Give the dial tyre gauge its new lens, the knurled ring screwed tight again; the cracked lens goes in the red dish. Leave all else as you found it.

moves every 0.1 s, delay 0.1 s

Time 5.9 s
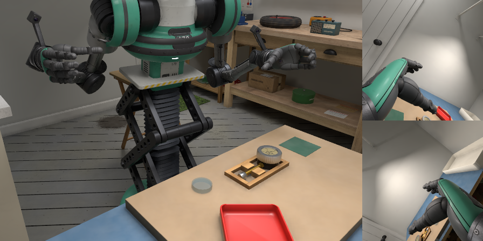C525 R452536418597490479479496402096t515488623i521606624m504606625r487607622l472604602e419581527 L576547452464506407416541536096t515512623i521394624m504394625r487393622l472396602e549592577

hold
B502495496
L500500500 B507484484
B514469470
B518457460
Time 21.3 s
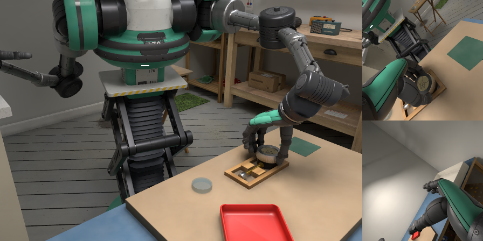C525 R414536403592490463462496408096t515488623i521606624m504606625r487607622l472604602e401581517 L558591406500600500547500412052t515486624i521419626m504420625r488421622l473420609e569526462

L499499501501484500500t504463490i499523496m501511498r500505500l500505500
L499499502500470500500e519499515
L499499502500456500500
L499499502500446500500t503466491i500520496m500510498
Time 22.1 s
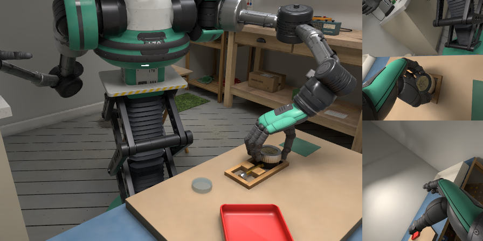C525 R414536403592490463462496408096t515488623i521606624m504606625r487607622l472604602e401581517 L559591406501600500600499494050t513486624i522420625m504421625r488426622l473425609e589525481

L499499501500443500500
L498500501500447500500t505476496i499515498e512478532
L498500502500457500500t504475495i499516498
L498500502500464500500t504473494i499517497
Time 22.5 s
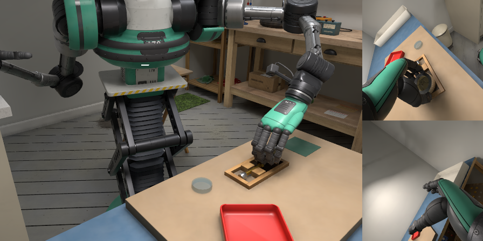C525 R414536403592490463462496408096t515488623i521606624m504606625r487607622l472604602e401581517 L559591406501600500574499567051t514486624i521420625m503420625r488426622l473425609e597519498

L499501502500467500500
L498500502500468500500t505471493i499518497m501509498e499486503
L498500502501468500500i499519497e501501503
L498500501501467500500t504471493m501510498e502514501
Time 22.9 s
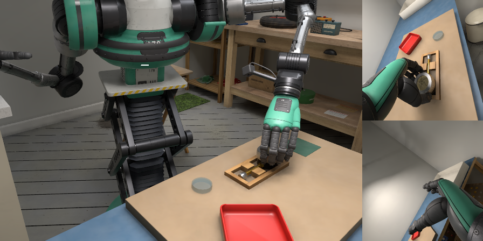C525 R414536403592490463462496408096t515488623i521606624m504606625r487607622l472604602e401581517 L559591406500600500539500592051t514485624i521419625m503420625r488426622l473425609e598511501

L499500501501465500500
L499500501501458499500
L499500501501451499500
L499500501500445499500t503472494
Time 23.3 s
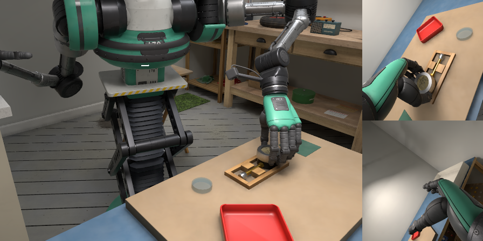C525 R414536403592490463462496408096t515488623i521606624m504606625r487607622l472604602e401581517 L559591406499600500483500599050t515484624i521418625m503420625r488426622l473425609e598515500

L500501501501443499500e481502457
L500500501501442499500
L500500501501442499500e473505455
L500501501501443499500t501473494i499519497m500508499
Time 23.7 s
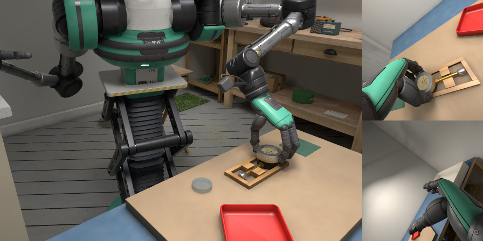C525 R414536403592490463462496408096t515488623i521606624m504606625r487607622l472604602e401581517 L558591406499600499418500557051t517485624i521419625m504420625r488426622l473425609e590517484

L501500500502443500500e472512465
L501500501502443500500e471508468
L501501501502445500500e471495473
L501501501501457499500e475488479
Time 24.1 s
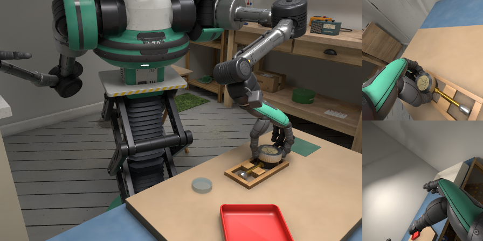C525 R414536403592490463462496408096t515488623i521606624m504606625r487607622l472604602e401581517 L558591406499600500401499488051t517485624i521419625m503421625r488426622l473425609e578521470

L501500501500470499500t499473494i500517497e482488486
L501500502500484500500
hold
hold
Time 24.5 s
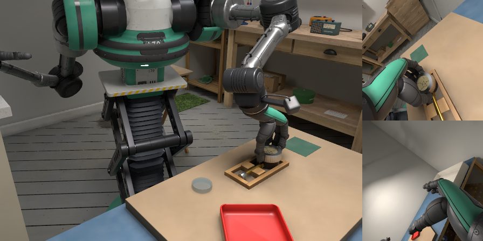C525 R414536403592490463462496408096t515488623i521606624m504606625r487607622l472604602e401581517 L558591406500600500423500436051t516486624i522420625m503421625r488426622l473425609e570517463

Li499515498m501506499
Lt500479497i499511499m501505499
Lt500493500i500504500m500502500
Lt500501500i500499500m499500500r500499500l500499500
Lt500501500m499499500r500498500l500498500
L501500500500503500500t499501500i500498500m500497500r500497500l500497500
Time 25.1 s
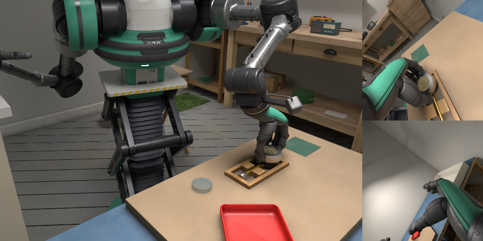C525 R414536403592490463462496408096t515488623i521606624m504606625r487607622l472604602e401581517 L558591407500600500424500435054t517489625i522419625m504421625r488426622l473424609e570517463

L501500500500510500500t499501500i500497500m500496500r500497500l500497500
L501500500500520500500t499505499i500494500m500494500r500493500l500493500
L500500500499536501500t499506499i499494500m500494500r500489500l500489500e513485512
L500500501499550501500t499503500i499497500
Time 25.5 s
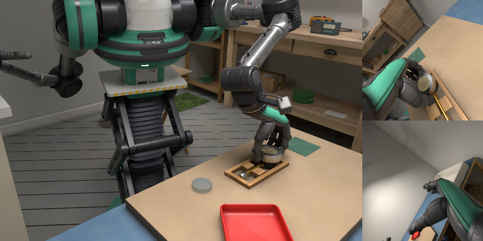C525 R414536403592490463462496408096t515488623i521606624m504606625r487607622l472604602e401581517 L559591406500600500412500452063t516493624i522415625m503416625r488420622l473417610e572516464

L500499501499556500500t499500500e524481526
L500499501499557500500
L499500500500558501500e527485536
L499500500500558501500t500499500
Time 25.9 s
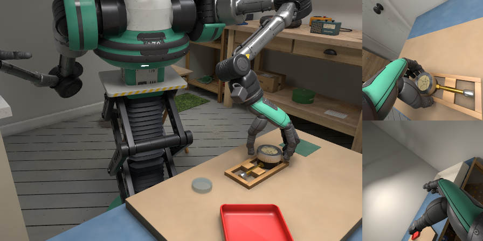C525 R414536403592490463462496408096t515488623i521606624m504606625r487607622l472604602e401581517 L558591406500600500405500530066t515494624i521413625m504413625r488413622l473411609e581509474

L499499500499557501500
L500499500499557501500e527510546
L500499500499555501500
L501500500499552502500e514503533
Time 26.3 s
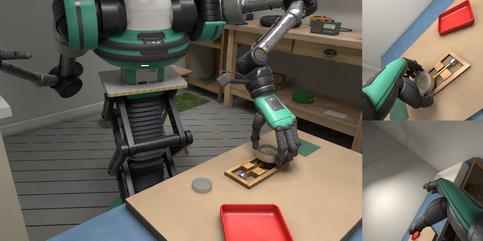C525 R414536403592490463462496408096t515488623i521606624m504606625r487607622l472604602e401581517 L558591407500600501449499586066t515493624i521413625m504413625r488413622l473411609e593508491

L501499500499545502500
L501498499498537501500
L501499499499532501500
L501499498499530501500e503511504
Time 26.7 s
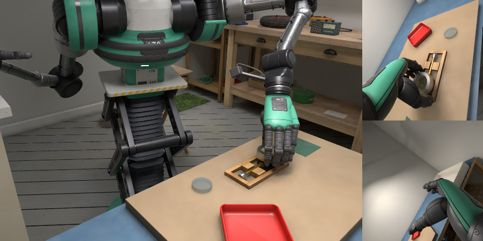C525 R414536403592490463462496408096t515488623i521606624m504606625r487607622l472604602e401581517 L558591407501600500518499598066t515493624i521413625m504413625r488413622l473411609e597508500

L501499498499531501500
L502500499500533501500
L501499500500535501500
L500499500499539501500
